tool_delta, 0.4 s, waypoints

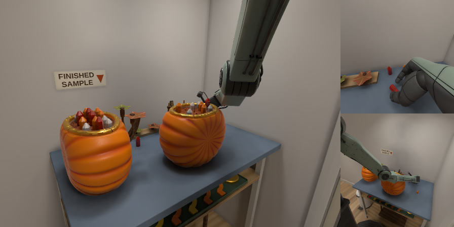R 69 371 951, -60 79 -14, -22 0 97, 16, tips 19 32 149, 21 82 151, 8 52 90, -13 49 79. Base. Camera 414, 1 31 95, 100 -2 0

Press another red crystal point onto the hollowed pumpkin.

R487503523500499500501t500500500i500500500m500500500r500500500 B500500500
